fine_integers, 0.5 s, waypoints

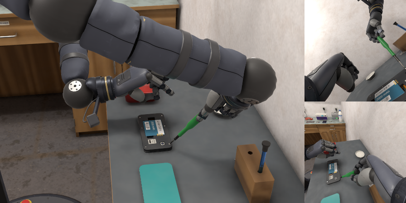R 568 -176 997, -48 17 -86, 41 91 -5, 1, tips 16 37 124, 16 62 125, 7 45 63, -10 43 56, -22 42 51. L 490 -36 961, 83 26 -49, -51 2 -86, 0, tips 21 -44 81, 17 -48 124, 6 -44 74, -10 -40 66, -23 -38 60. Base. Camera 509 -868 1489, -6 83 -56, 100 7 -1
56764,-17618,99688,-5642,-25447,-916,96,1614,3728,12423,1638,6180,12494,670,4468,6310,-979,4306,5609,-2178,4152,5086,49009,-3600,96117,-16186,14233,-6582,0,2113,-4398,8062,1718,-4793,12443,605,-4372,7411,-1019,-4040,6640,-2263,-3835,6012,0,0,0

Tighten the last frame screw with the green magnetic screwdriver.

56733,-17657,99659,-5646,-25443,-913,0,1730,5520,11732,1839,4385,11870,666,4477,6313,-999,4241,5570,-2116,4078,5149,49002,-3599,96122,-16117,14340,-6581,0,2184,-4486,8091,1682,-4777,12503,593,-4388,7480,-993,-4032,6613,-2261,-3835,6003,65,-8,7
